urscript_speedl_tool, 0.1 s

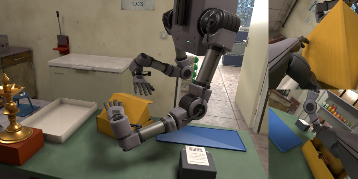R 67 479 1147, 6 92 -39, 18 -39 -90, 30, tips 55 104 74, 30 143 97, 5 154 102, -20 144 97, -44 120 88. L -62 516 943, -11 78 61, 15 62 -77, 96, tips 16 38 107, 29 -134 104, 5 -134 106, -19 -133 102, -45 -125 81. Base. Camera 607, 1 35 94, 100 -3 0

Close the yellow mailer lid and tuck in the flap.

speedl(in_tool([-0.059, 0.016, 0.103, 0.00, 0.00, 0.00]), a=5) # right
rq_move(176) # right
set_thumb([0.000, 0.000, 0.000]) # right
set_index([0.000, 0.000, 0.000]) # right
set_middle([0.000, 0.000, 0.000]) # right
set_ring([0.000, 0.000, 0.000]) # right
set_little([0.000, 0.000, 0.000]) # right
speedl(in_tool([0.000, 0.000, 0.000, 0.00, 0.00, 0.00]), a=5) # left
rq_move(0) # left
set_thumb([0.000, 0.000, 0.000]) # left
set_index([-0.010, 0.020, 0.016]) # left
set_middle([0.000, 0.000, 0.000]) # left
set_ring([0.000, 0.000, 0.000]) # left
set_little([0.000, 0.000, 0.000]) # left
set_base([0.000, 0.000, 0.00])
